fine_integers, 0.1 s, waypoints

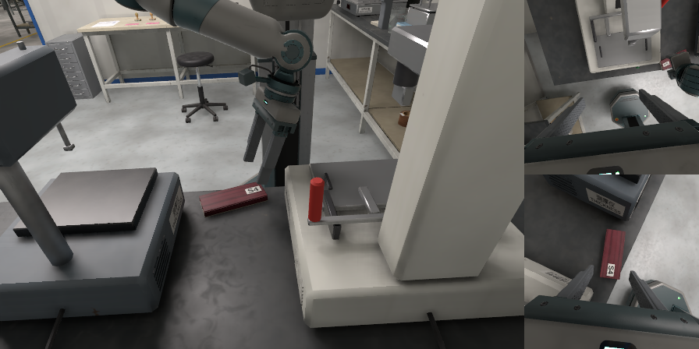R 629 -143 82, 10 -33 -94, -95 -30 0, 84. L 601 175 365, 0 0 -100, 0 -100 0, 128. Camera 1208 -134 474, -81 1 -58, 4 100 -4
62888,-14299,8169,23419,-17143,4145,8439,60094,17479,36546,-31413,-13,16,12800

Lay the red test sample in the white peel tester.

63277,-15625,3289,23489,-17099,4136,8439,60136,17539,36560,-31405,-14,-5,12800
